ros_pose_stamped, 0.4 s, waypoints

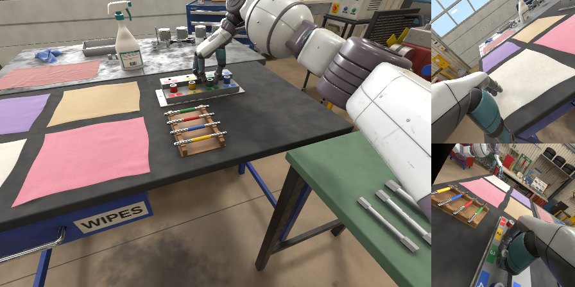R 952 -219 918, 0 1 -100, 1 100 1, 15, tips 22 39 153, 30 73 154, 6 75 155. L 598 579 891, 0 0 -100, -100 0 0, 119, tips 21 13 152, 30 -130 154, 6 -130 154. Base. Head -17 41. Camera 259 -25 1233, 72 -22 -66, -30 -96 0
right_pose: {position: {x: 0.9519, y: -0.2193, z: 0.9178}, orientation: {x: -0.003, y: -1.000, z: -0.003, w: 0.001}}
right_gripper: {position: 0.0146}
right_thumb: {thumb_x: 0.0219, thumb_y: 0.0393, thumb_z: 0.1531}
right_index: {index_x: 0.0303, index_y: 0.0734, index_z: 0.1545}
right_middle: {middle_x: 0.0057, middle_y: 0.0754, middle_z: 0.1548}
left_pose: {position: {x: 0.5977, y: 0.5791, z: 0.8912}, orientation: {x: 0.707, y: -0.707, z: 0.000, w: 0.000}}
left_gripper: {position: 0.1190}
left_thumb: {thumb_x: 0.0214, thumb_y: 0.0135, thumb_z: 0.1519}
left_index: {index_x: 0.0299, index_y: -0.1296, index_z: 0.1536}
left_middle: {middle_x: 0.0057, middle_y: -0.1301, middle_z: 0.1545}
base: {forward: 0.0000, left: 0.0000, turn_left: 0.000}
head: {pan: -0.301, tilt: 0.719}

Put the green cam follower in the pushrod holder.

right_pose: {position: {x: 0.9520, y: -0.2195, z: 0.9173}, orientation: {x: -0.003, y: -1.000, z: -0.001, w: 0.000}}
right_gripper: {position: 0.0164}
right_thumb: {thumb_x: 0.0219, thumb_y: 0.0381, thumb_z: 0.1532}
right_index: {index_x: 0.0304, index_y: 0.0744, index_z: 0.1545}
right_middle: {middle_x: 0.0056, middle_y: 0.0764, middle_z: 0.1548}
left_pose: {position: {x: 0.5978, y: 0.5791, z: 0.8913}, orientation: {x: 0.707, y: -0.707, z: 0.000, w: 0.000}}
